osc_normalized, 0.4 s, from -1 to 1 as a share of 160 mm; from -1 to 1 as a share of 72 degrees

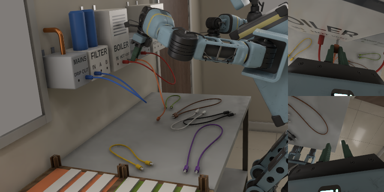R 370 -340 230, 0 1 -100, 44 -90 -1, 35. L 615 243 346, 45 0 -89, 0 -100 0, 15. Base. Camera -46 1656 613, 39 -88 -28, -92 -39 -7

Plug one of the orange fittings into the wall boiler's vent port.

[0.000, 0.000, 0.000, 0.000, 0.000, 0.000, 0.37, 0.048, -0.003, -0.004, 0.000, 0.000, 0.000, 0.99, 0.000, 0.000, 0.000]
